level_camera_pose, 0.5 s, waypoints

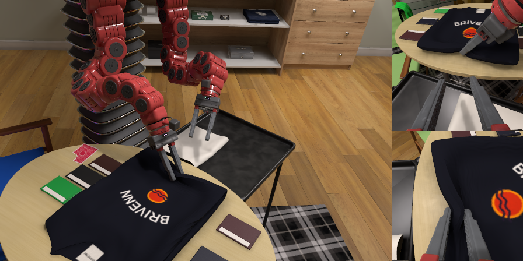R -19 716 765, 39 81 -44, -75 1 -66, 22. L 50 665 902, -20 59 -78, -97 0 25, 44. Camera 1535, 3 58 81, 100 -6 0
R495679441539581456425501434022 L512666475480559422403500525044

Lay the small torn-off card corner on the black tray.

R495679440539581456424501435007
